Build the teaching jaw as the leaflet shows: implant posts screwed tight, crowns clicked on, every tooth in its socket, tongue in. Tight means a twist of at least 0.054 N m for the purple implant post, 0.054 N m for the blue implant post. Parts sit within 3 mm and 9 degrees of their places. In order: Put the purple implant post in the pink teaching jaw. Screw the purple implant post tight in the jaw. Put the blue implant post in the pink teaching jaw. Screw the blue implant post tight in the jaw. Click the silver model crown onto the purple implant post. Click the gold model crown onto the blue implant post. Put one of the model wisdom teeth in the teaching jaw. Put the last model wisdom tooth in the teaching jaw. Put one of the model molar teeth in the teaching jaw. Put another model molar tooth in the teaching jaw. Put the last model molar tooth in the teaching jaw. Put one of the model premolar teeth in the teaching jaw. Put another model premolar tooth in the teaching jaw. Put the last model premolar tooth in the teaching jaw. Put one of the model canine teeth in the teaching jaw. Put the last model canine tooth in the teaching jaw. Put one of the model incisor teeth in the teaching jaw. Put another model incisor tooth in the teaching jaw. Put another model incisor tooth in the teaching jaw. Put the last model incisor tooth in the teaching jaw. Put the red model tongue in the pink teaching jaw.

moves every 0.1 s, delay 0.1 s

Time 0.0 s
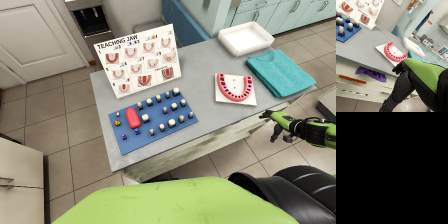C561 R613664319500600500491500600096t515488623i521606624m504606625r487607622e625558251 E494561

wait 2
Ri501500500r500489501
Ri502500500m501500500r500458494
Ri502500500m502500500r502437467
Rm502500500r503451448
Rr502480458
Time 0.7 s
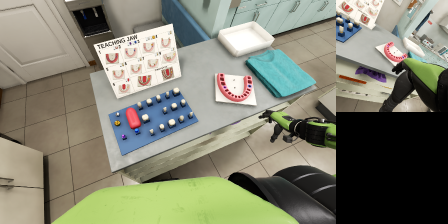C561 R613664319500600500491500600096t515488623i523605624m505606625r488561612e625558251 E494561

Rr501497480
Rr500499493
Rt500501500i500498501m500499500r500500495
R500498501499500506500t500509501i500488501m500491500
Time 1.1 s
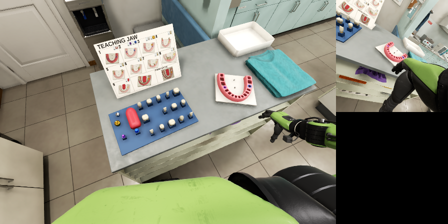C561 R613664319500600500491500600096t515488623i523605624m506606625r490539568e625558251 E494561

R501493502498499516500t500511501i500486501m500488500
R496489505498500518500t500514501i501489500m500488500
R484487509499502514500t500512500i501490500m500488500
R473490511500505506500t500512500i500489500m500488500
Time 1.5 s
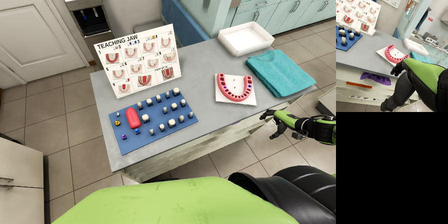C561 R611661321480598498491500600075t515502624i524590626m506593625r490540566e625557254 E494561

R467495507501508497500t500513500i500489500m500488500
R467499499501511492500t500512500i500489500m500488500
R470499491501514491500t500510500i500488500m500488500
R475499482501516492500t500509500i500494500m500488500
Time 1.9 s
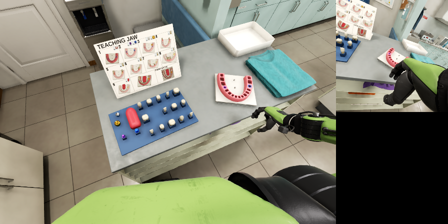C561 R598659323484599501504499600045t515517624i524576626m506577625r490540566e625557253 E494561

R479499473500519493500t500508500i500494500m500495500
R483499467499521495500t500503500m500496500
R486499465498522497500i500498500m500499500
R490500474498517499500t500505499i499496499m500495499r500500499
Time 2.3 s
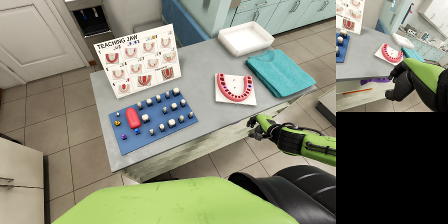C561 R589658311494600504533498594029t515524624i524568626m506568625r490540566e624568240 E494561

R496500488t500501500i500499500m500499500r501500500
Rt500505499i500497499m500498499r500500499
Rt500499500i500501500m500502500r500500501
Ri500501500m500501500
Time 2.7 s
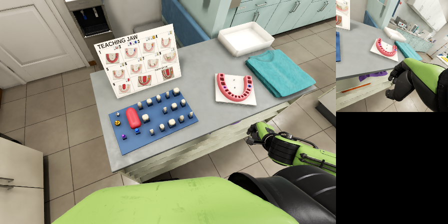C561 R588658306495600503543499590023t515528624i524566625m506566625r490540565e623570237 E494561

hold
hold
R499500499
R499500500
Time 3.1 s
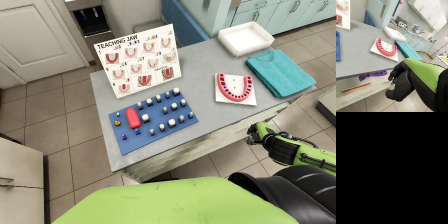C561 R588658306495600503543499590026t515526624i524567625m506567625r490540566e623570237 E494561

hold
hold
hold
B500500502
B500500506
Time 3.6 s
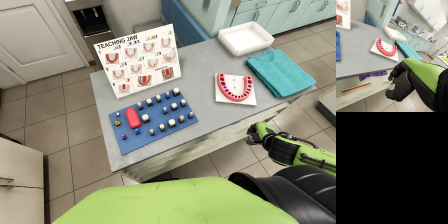C561 R587658306495600503543500590026t515526624i524567625m506567625r490540566e623570237 E494561

B500500513
B500500520
B500500527
B500500533
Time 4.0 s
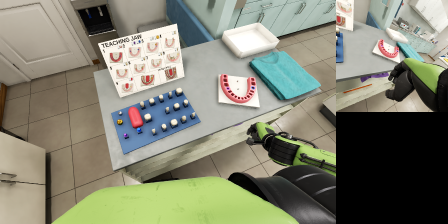C561 R587658306495600503543500590026t515526624i524567625m506567625r490540566e623570238 E494561

B501500538
B501500544
R499500501 B500500549
B500500555
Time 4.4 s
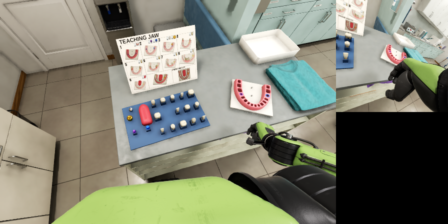C561 R587658306495600503543500590026t515526624i524567625m506567625r490540566e623571239 E494561

B501500560
B501500564
B500500568
B500500572
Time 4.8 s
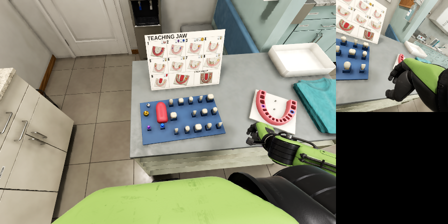C561 R587658306495600503543499590026t515526624i524567625m506567625r490540566e623571236 E494561

R499499500 B501500576
B501500578
B501500580
B501500582
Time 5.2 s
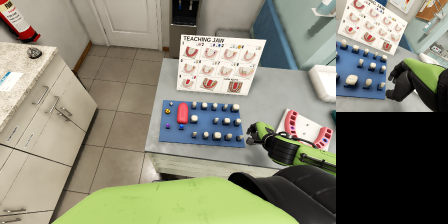C561 R587658306495600503543499590026t515526624i524567625m506567625r490540566e623571237 E494561

B501500584
B500500585
B500500585
B501500585
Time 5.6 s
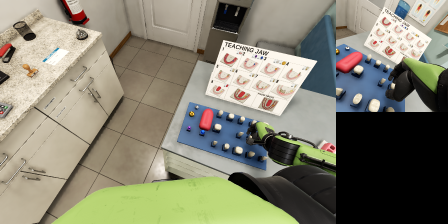C561 R587658306495600503543499590026t515526624i524567625m506567625r490540566e622570240 E494561

B501500585
B501500584
B501500582
B501500580
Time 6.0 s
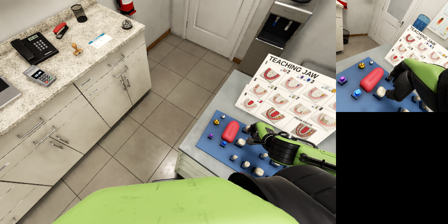C561 R587658306495600503543499590026t515526624i524567625m506567625r490540566e622570240 E494561

B500500578
B500500574
B501500570
B501500567
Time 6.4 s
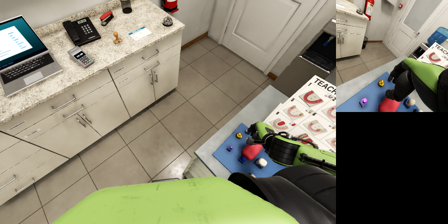C561 R587658306495600503543499590026t515526624i524567625m506567625r490540566e623570236 E494561

B500500563
B500500558
B501500552
B501500547
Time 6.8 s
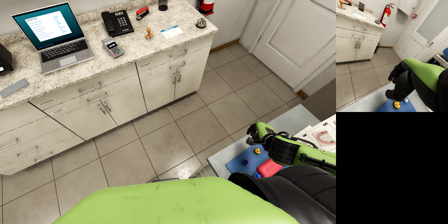C561 R587658306495600503543499590026t515526624i524567625m506567625r490540566e623570239 E494561

R500500500 B500500542
B500500536
B500500530
B500500523
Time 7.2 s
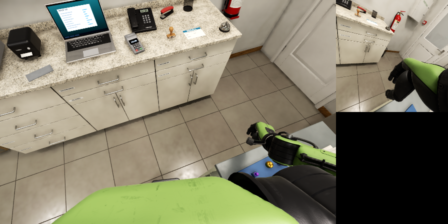C561 R587658306495600503543500590026t515526624i524567625m506567625r490540566e623570236 E494561

B500500517
B501500510
R500501500 B500500503
B492500489
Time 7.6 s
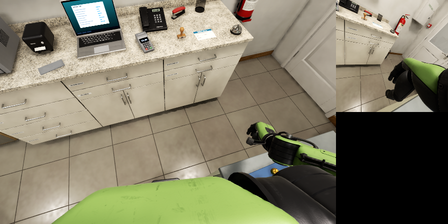C561 R587658306495600503543499590026t515526624i524567625m506567625r490540566e623570237 E494561

B479501471
R501499496 B467501454
B461502446
B461502446
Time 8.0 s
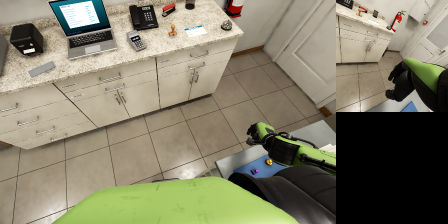C561 R588659305495600503543500590026t515526624i524567625m506567625r490540566e624570230 E494561

R499499500 B469501457
B482501476
hold
R498501506
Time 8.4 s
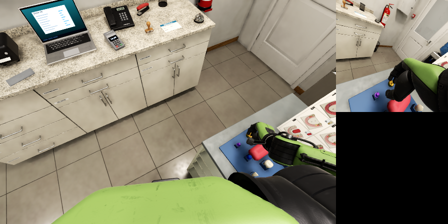C561 R587658307494600504543499590026t515526624i524567625m506567625r490540566e623570239 E494561

hold
hold
hold
hold
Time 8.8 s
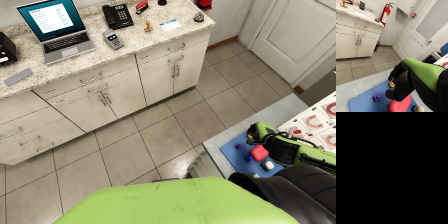C561 R587658306495600503543500590026t515526624i524567625m506567625r490540566e623570237 E494561

hold
hold
hold
hold
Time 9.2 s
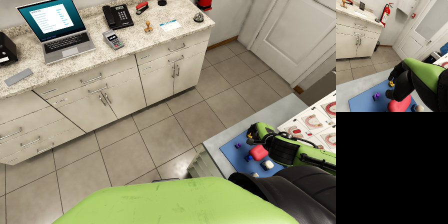C561 R588658306495600503543500590026t515526624i524567625m506567625r490540566e623570236 E494561

E491496
E468483
E435466
E405450
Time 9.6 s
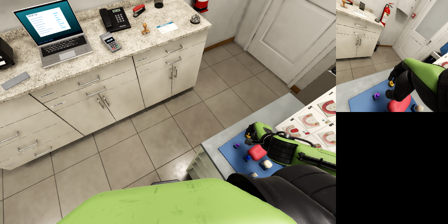C559 R582659312494600503536500593026t515526624i524567625m506567625r490540566e623571245 E490559

E390443
E394445
E418457
hold
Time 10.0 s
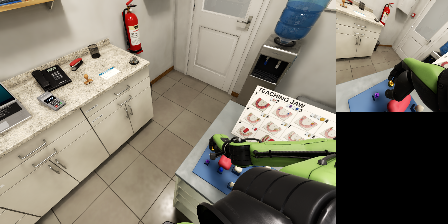C546 R540663337494600500493500600026t515526624i524567625m506567625r490540566e605575294 E465546

hold
hold
hold
hold
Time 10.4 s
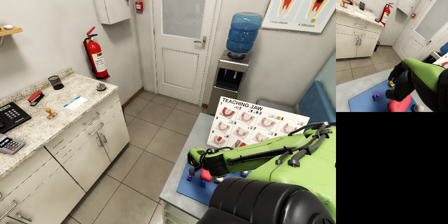C542 R528664340494600499481500598026t515526624i524567625m506567625r490540566e597576305 E458542

hold
hold
R499508496501500499500
R498517493502501498500
R496522491502501496500
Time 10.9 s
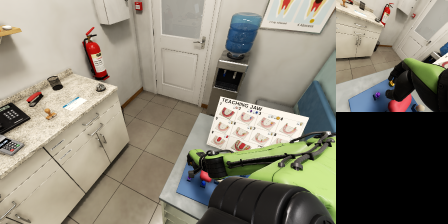C542 R528668338495600501482498598026t515526624i524567625m506567625r490540566e599587294 E458542

R494525493500500494500
R494528496
R496529499498499500500
R499524501
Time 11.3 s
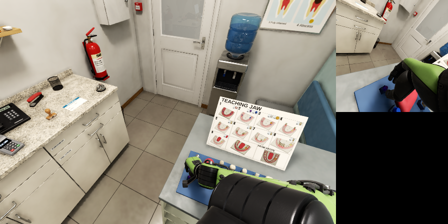C542 R526680336500600500481500598026t515526624i524567625m506567625r490540566e593608277 E458542

R501517501499500502500
R501508500
hold
hold
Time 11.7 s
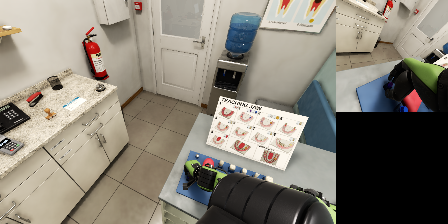C542 R526684337498600499481501598026t515526624i524567625m506567625r490540566e590611275 E458542

R500500500
hold
hold
hold
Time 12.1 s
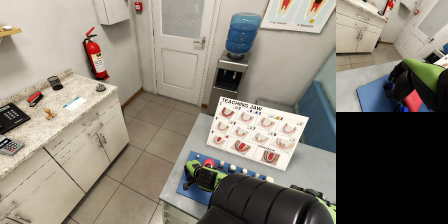C542 R526684336498600499481501598026t515526624i524567625m506567625r490540566e591611275 E458542

Rt500504500i500495500m500496500
hold
Rt500504500i500495500m500496500
Rt500503500i500495500m500496500
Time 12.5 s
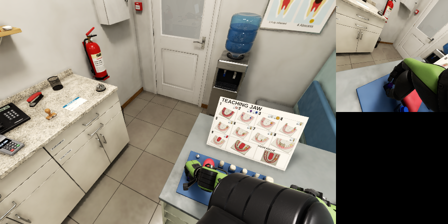C542 R526684336498600499481501598019t515529624i524563625m506564625r490540566e591611275 E458542

Rt500503500i500495500m500496500
Rt500503500i500495500m500496500
Rt500503500i500495500m500496500
Rt500503500i500495500m500495500
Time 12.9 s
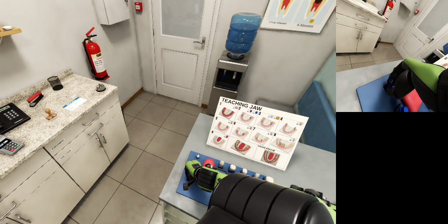C542 R526684336498600499481501598010t515533624i524557626m506559625r490540566e591611275 E458542

Rt500503500i500499500m500501500
Rt500504500
hold
Rt500503499i499495499m500495499r500500499
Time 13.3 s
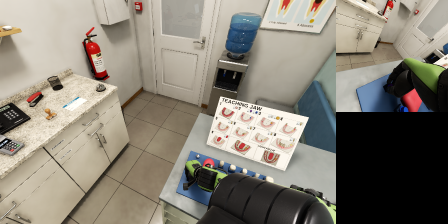C542 R526684337498600499481501598007t515537624i524556626m506560625r490540566e591611275 E458542

Rt500506498i498492498m500492498r500500497
Rt501507497i498492497m500493497
R500497500t501509497r500500497
R500490500501500499500t501510497i499495498r500500497
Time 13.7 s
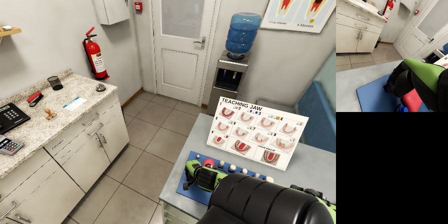C542 R526684336498600499481501598004t515536624i523553625m506557625r490540564e591611275 E458542

R499483499t501511497m500494498r500500497
R499478499501500498500i499495498r500500497
R501475500501500500500t501511496i499494498r500500497
R502473500501500505500m499493497
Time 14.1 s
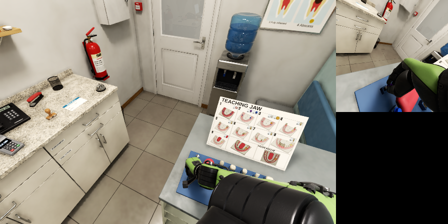C542 R526675337499600501481499598003t515537624i524553625m507557626r490540559e595603282 E458542

R502471500499500506500r500501498
R501471500498500504500r500501498
R499477500498499501500t501512496i498494498m500492496
R498489499r500501499
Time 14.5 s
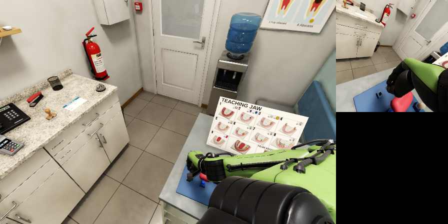C542 R526664337493600499481499598002t515537624i524552625m506557626r490541557e599584298 E458542

hold
R501499498r500501499
R501499499500500500500
hold
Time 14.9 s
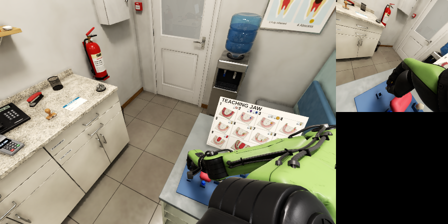C542 R526663337494600499481500598002t515537624i524552625m506557625r490542556e598577304 E458542

R495500505500495501500
R486500513499485504500
R481501519498478506500
R482501519497477507500
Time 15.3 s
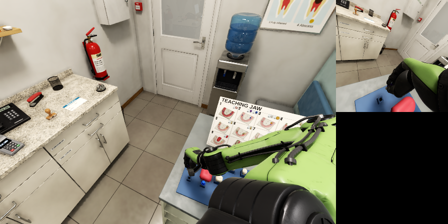C542 R522663340490599497467500594002t515537624i524552625m506557625r490543556e596573309 E458542

R486501517495479508500
R492501514494482509500
R499501511493484509500
R505500509492486509500
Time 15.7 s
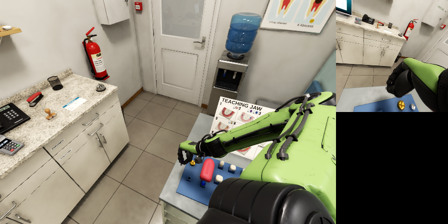C542 R517663347480596483438501578002t515537624i524552625m506557625r490543556e589563319 E458542

R513500508491488509500
R520501506491490509500
R528501503490493509500
R536500501490495510500
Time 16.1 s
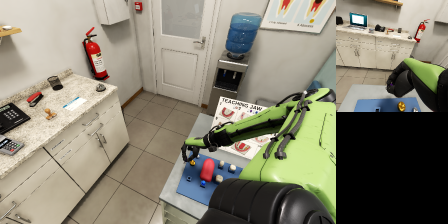C542 R525663349471590467427502568002t515537624i524552625m506557625r490543556e589563319 E458542

R541500499491497510500
R540500496493500508500
R530500496495501506500
R514499497497500503500
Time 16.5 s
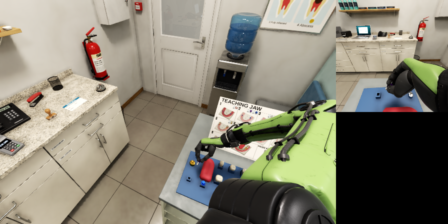C542 R540663348462582458426500567002t515537624i524552625m506557625r490543556e592567315 E458542

R502500499
hold
hold
hold
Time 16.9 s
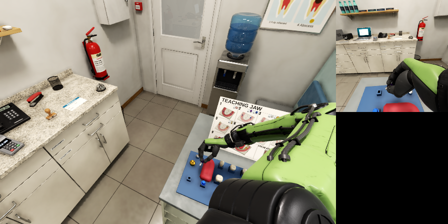C542 R542663348461581456425500566002t515537624i524552625m506557625r490543556e594568314 E458542

hold
B496500504
B488500512
B478499524
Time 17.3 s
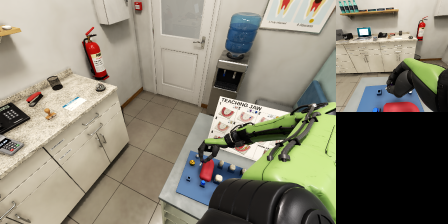C542 R542663347461581456425500566002t515537624i524552625m506557625r490543556e594568313 E458542

R501498498 B469499538
B460498548
B453497556
R499500499 B447496563
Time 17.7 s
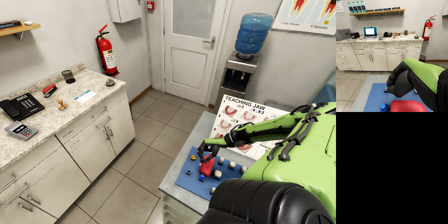C542 R541663348461581456425500566002t515537624i524552625m506557625r490543556e594568314 E458542

Ri499496498 B441495567
B436494570
R501499499 B433494571
B431493571
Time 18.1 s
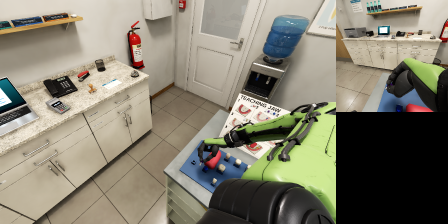C542 R541663348461581456425500566002t515537624i524552625m506557625r490543556e594568314 E458542

B430493570
B431494567
B433494563
B436494560
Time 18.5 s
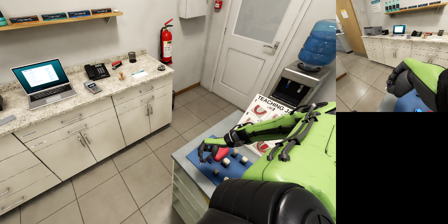C542 R541663348461581456425500566002t515537624i524552625m506557625r490543556e593568315 E458542

B441495555
B447496547
R500501501 B454496541
B461497535
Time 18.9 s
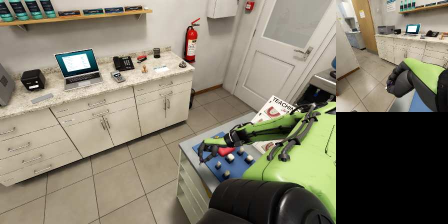C542 R541663348461581456425500566002t515537624i524552625m506557625r490543556e593568315 E458542

R500500501 B470497526
R500500501 B479498516
R500501501t502511496m499491495 B489498506
B496498498
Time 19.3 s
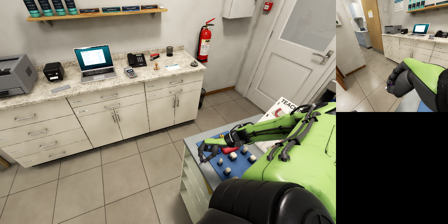C542 R541663348461581456425500566002t516537624i524552625m506557625r490543556e593568314 E458542

B499498491
B497498482
B494498472
B492499460
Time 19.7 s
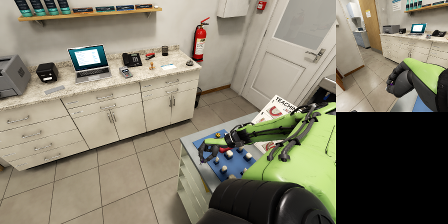C542 R542663347461581456425500566002t517538623i524553625m505556625r490543556e594568313 E458542

R502499498t499511496m500492496 B490499448
R502500499 B488499439
B486499431
B485500423
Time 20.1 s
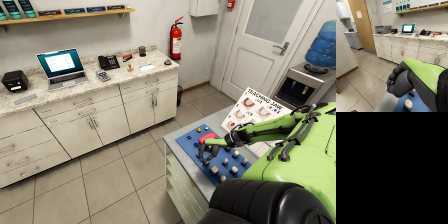C542 R542663348461581456425500566002t516538623i524553625m505556625r490543556e591568316 E458542

R501499499 B484500417
B483500414
R500500499500501500500 B482500412
B482500410
